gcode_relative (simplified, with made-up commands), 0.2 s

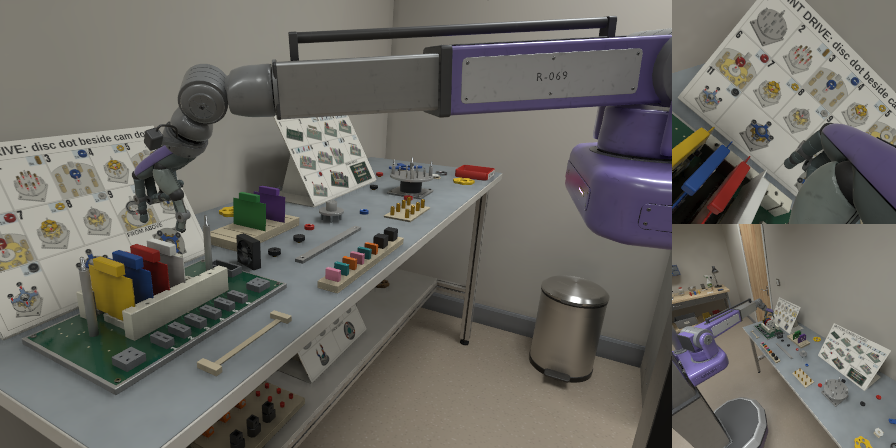R 786 261 151, -3 -2 -100, 98 -20 -2, 44, tips 15 3 122, 15 90 122, 7 33 77, -8 29 67, -18 30 60. Base. Camera 284 866 394, 30 -90 -32, -95 -32 2

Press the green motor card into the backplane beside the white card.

G91 G1 X2.6 Y-30.7 Z14.1 A0.0 B0.0 C0.0 S45.1
M100 (thumb) 0.0 1.5 0.0
M100 (middle) 0.0 1.4 4.4
M100 (ring) -0.4 0.5 2.7
M100 (little) -0.2 0.8 3.9
